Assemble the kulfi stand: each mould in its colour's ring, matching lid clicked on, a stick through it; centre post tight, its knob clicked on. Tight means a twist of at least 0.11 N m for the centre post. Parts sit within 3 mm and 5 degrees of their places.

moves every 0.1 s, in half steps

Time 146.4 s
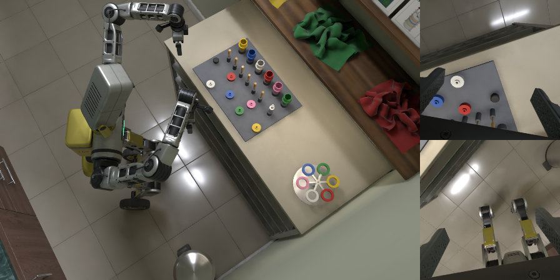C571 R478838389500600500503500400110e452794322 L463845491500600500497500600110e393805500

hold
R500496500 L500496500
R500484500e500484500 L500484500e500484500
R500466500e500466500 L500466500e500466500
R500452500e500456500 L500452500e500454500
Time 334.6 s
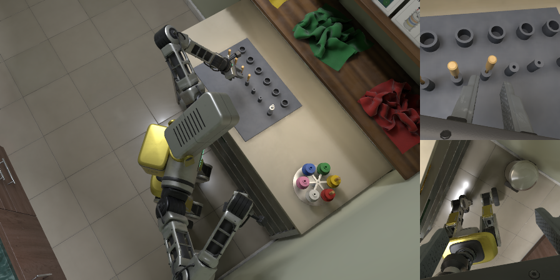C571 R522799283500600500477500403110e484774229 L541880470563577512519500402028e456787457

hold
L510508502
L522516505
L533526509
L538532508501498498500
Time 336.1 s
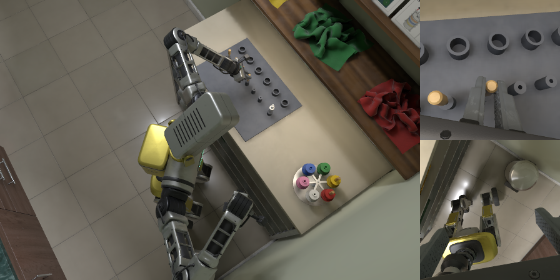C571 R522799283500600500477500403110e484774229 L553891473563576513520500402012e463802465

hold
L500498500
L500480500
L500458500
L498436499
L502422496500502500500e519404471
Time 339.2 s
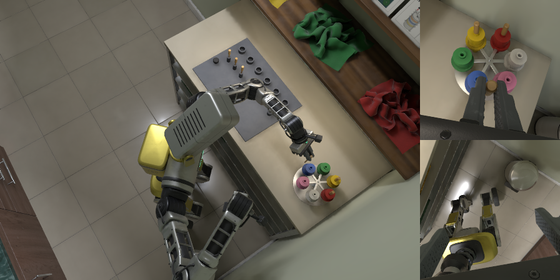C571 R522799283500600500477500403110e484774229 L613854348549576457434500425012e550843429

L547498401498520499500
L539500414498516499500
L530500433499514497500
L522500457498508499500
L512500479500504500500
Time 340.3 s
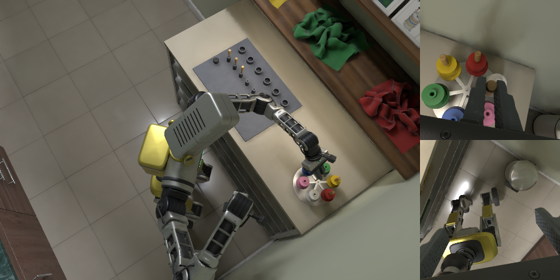C571 R522799283500600500477500403110e484774229 L622854329544575451425500434012e558840410

L501508487
L505518469
L507528450
L507536440
L506538448500500500500
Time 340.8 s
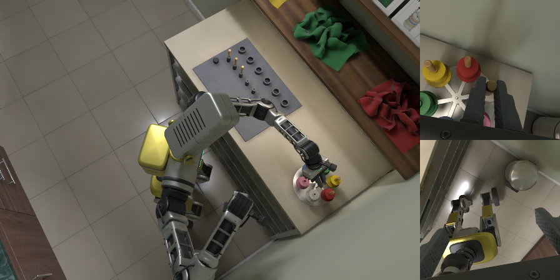C571 R522799283500600500477500403110e484774229 L624860320543575451425500434012e559841402

L504534467
L502526486
L499518497
L500520500
L500528500
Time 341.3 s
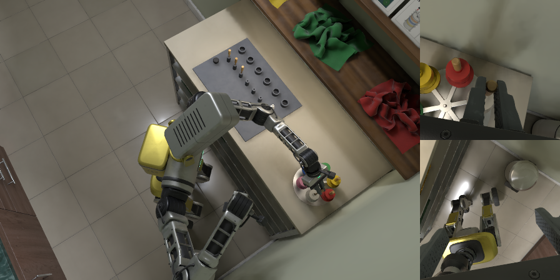C571 R522799283500600500477500403110e484774229 L624867315543575451425500434012e558843398

L500538500
L500546500
L500552500
L500550500
L500538500
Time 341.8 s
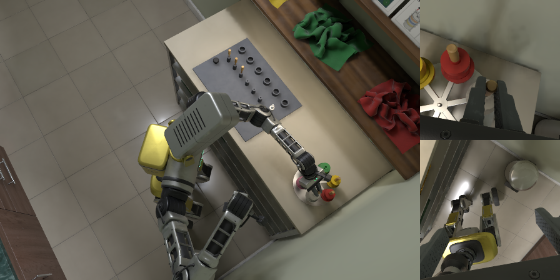C571 R522799283500600500477500403110e484774229 L624879315543575451425500434012e556848398

L500526500
L498514499
L500506500
L500500500
hold
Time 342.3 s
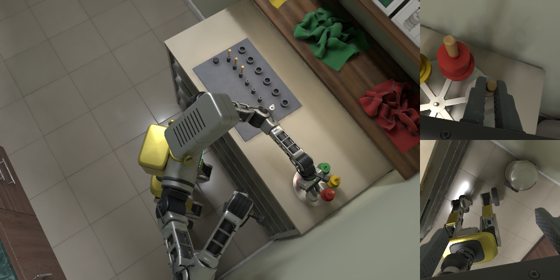C571 R522799283500600500477500403110e484774229 L624883315543575451425500434012e555850398

L500500500500500500513
hold
hold
hold
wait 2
Le496508494
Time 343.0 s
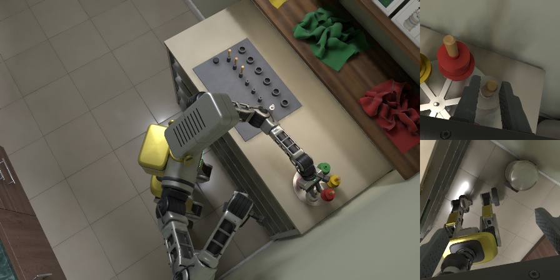C571 R522799283500600500477500403110e484774229 L624883315543575451425500434025e555850398

L500498500e489520486
Le483528479
Le481530474
Le480530471
Le481528469
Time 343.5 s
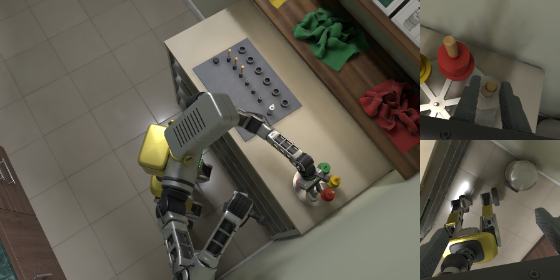C571 R522799283500600500477500403110e484774229 L624883315543575451425500434025e551857393

Le482522472
hold
hold
hold
L495482506
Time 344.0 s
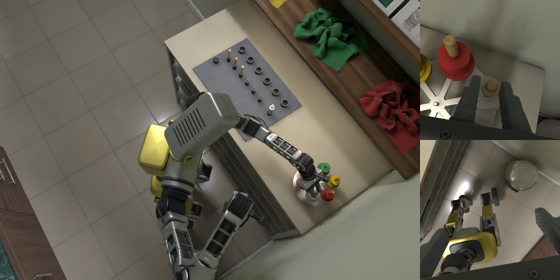C571 R522799283500600500477500403110e484774229 L624882315543576451425500434025e548859389

L488466517
L482464536503496503500
L474474557506492507500
L465488578507488508500e486520551
L457500599510484511500
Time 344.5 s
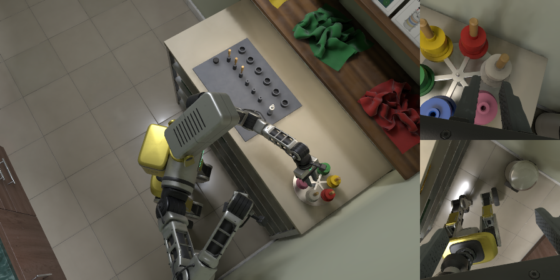C571 R522799283500600500477500403110e484774229 L617876330543579457430500429025e547861398

L455504609511482514500
L455504609511480514500
L453504608512480512500
L452504610510482511500
L454504611507482510500e467496588
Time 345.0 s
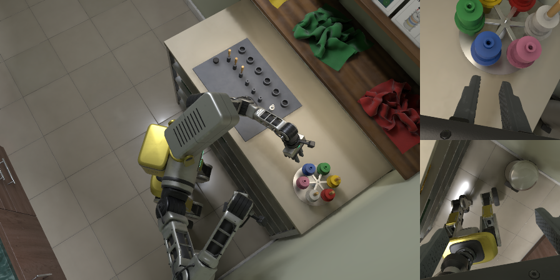C571 R522799283500600500477500403110e484774229 L604876359541587472443500418025e540865418

L455504609506482507503e461490592
L456502607503482503500
L456502607502482501500
L454502607500482500500
L454502607500482500500e420482580
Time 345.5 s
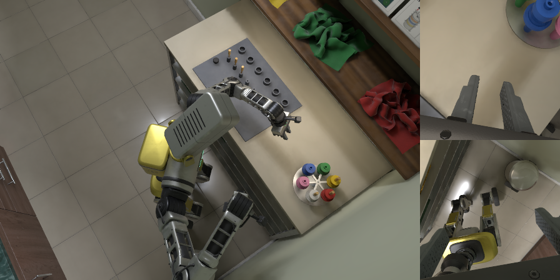C571 R522799283500600500477500403110e484774229 L592876388544588480458501409028e525862442

L452502606500480500500e412480572
L449504604500480500500e407478565
L446504601500482500500e398484551
L444504600500482500500e393498528
L442506599500482500500e389512507
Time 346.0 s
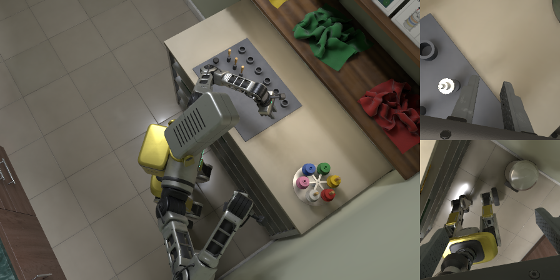C571 R522799283500600500477500403110e484774229 L578877415547587487474500404028e499858456

L440508598500480500500e390522490
L438508599500480500500e394524478
L433510599500480500503
L432510597503480499500
L434510598501480498500
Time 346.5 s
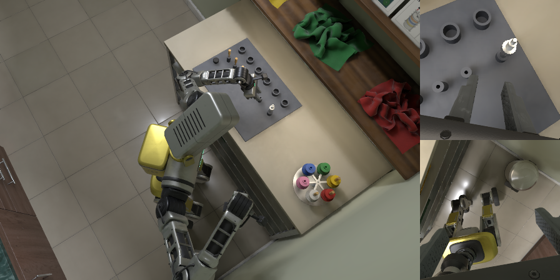C571 R522799283500600500477500403110e484774229 L560878440550586496491501400031e471864450

L437508596500482491500
L437508596500482485500
L437506597503480484500
L437506596501480483500
L439506597501482483500
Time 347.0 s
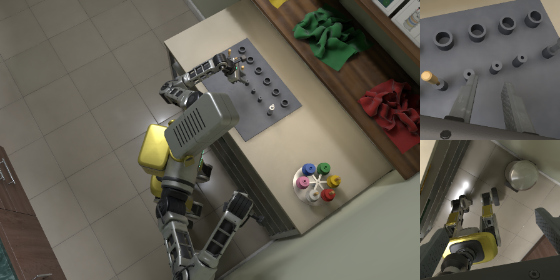C571 R522799283500600500477500403110e484774229 L543880466562578505508500400031e451866435

L440506594501482483500
L449504580500484485500
L459502563501488487500
L474502539501492492500
L486502520
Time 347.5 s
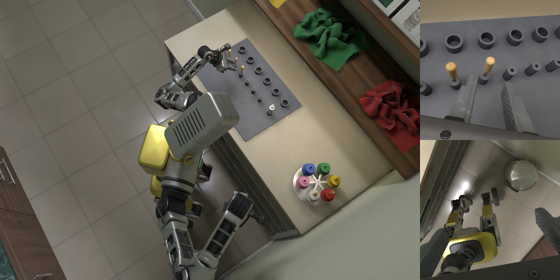C571 R522799283500600500477500403110e484774229 L532881483569571513519500402031e446867428

hold
L499500502
hold
hold
L511508500
L523516504
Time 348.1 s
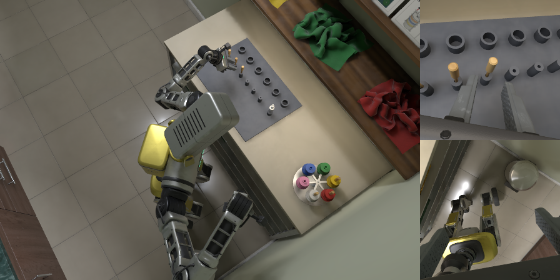C571 R522799283500600500477500403110e484774229 L533882483569571513519500402031e446867428

L534524507500498500500
L540528509
L539528507
L534526507
L524520504e523514502
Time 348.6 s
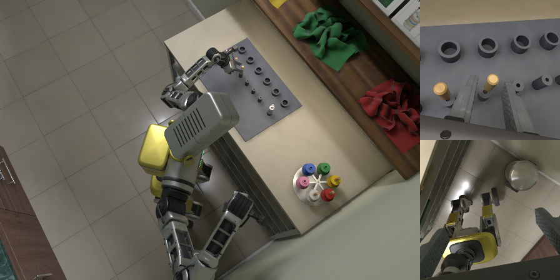C571 R522799283500600500477500403110e484774229 L542889485569571514520500402031e452870431

L516516503e516512498
L508508501
hold
L500500500
L500500500500500500469
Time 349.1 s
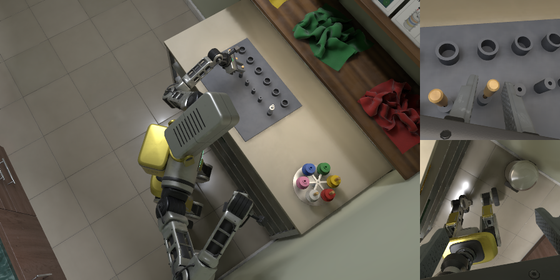C571 R522799283500600500477500403110e484774229 L544890486569571514520500402026e455871431

hold
hold
hold
L500496500
L500480500
L498458499
